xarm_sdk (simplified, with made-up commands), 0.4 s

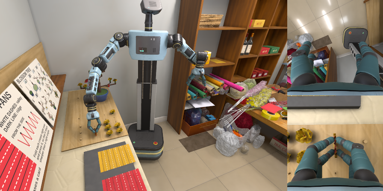R 594 -342 54, 42 17 -89, 39 -92 0, 1, tips 19 -9 131, 19 9 132, -19 10 131, -19 -8 131. L 260 398 286, 0 0 -100, 0 -100 0, 112, tips 19 66 131, 19 -66 131, -19 -66 131, -19 66 131. Base. Camera 1374 6 751, -88 -2 -47, -3 100 2
right.set_servo_cartesian([593.9, -342.4, 54.2, 179.7, -26.8, 23.3])
right.set_gripper_position(9)
right.move_thumb(18.9, -8.9, 130.8)
right.move_index(18.6, 8.5, 131.6)
right.move_middle(-18.6, 9.9, 130.6)
right.move_ring(-18.6, -7.8, 130.7)
left.set_servo_cartesian([260.2, 397.5, 285.8, 179.9, 0.1, 0.0])
left.set_gripper_position(850)
left.move_thumb(18.6, 66.1, 131.0)
left.move_index(18.6, -66.1, 131.0)
left.move_middle(-18.6, -66.1, 131.0)
left.move_ring(-18.6, 66.1, 131.0)
base.move(0.0, 0.0, 0.0)

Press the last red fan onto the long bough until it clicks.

right.set_servo_cartesian([593.1, -343.7, 125.2, 179.8, -26.8, 23.3])
right.set_gripper_position(0)
right.move_thumb(18.9, 3.9, 125.2)
right.move_index(18.6, -12.0, 121.3)
right.move_middle(-18.6, -6.9, 122.4)
right.move_ring(-18.6, 10.4, 121.1)
left.set_servo_cartesian([259.9, 397.4, 286.0, 179.9, 0.1, 0.0])
base.move(0.1, 0.1, 0.0)
